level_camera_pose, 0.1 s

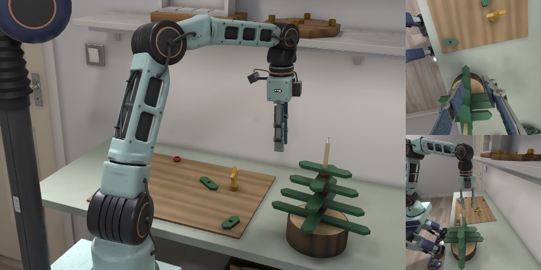R 219 487 1163, 7 100 -2, 32 0 95, 44. Base. Camera 746, 1 38 93, 100 -2 0
R555622541507600498532500595044 B500500500

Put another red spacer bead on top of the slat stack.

R546624550512599498518499598044
